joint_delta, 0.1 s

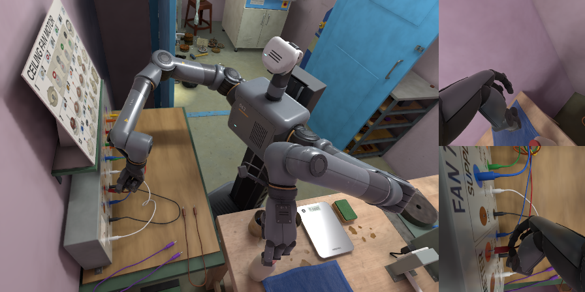R joints 99 51 -99 80 -81 60 23, 664 -75 146, 76 29 -58, -51 -29 -81, 0, tips 16 35 108, 24 50 109, 6 45 64, -14 43 57. L joints 103 105 -70 111 -107 106 -111, 470 387 383, 3 15 -99, -61 -78 -13, 18, tips 18 -22 107, 26 -70 109, 6 -44 75, -13 -40 67. Torso joints 644. Base. Camera 754 423 951, -50 -45 -74, -78 61 16

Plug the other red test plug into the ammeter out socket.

R504507502504502504497500t502505498i500495497m500500500r500500500 L500500500501500500500501t500500500i500499500m500500499r500500500 B500500500
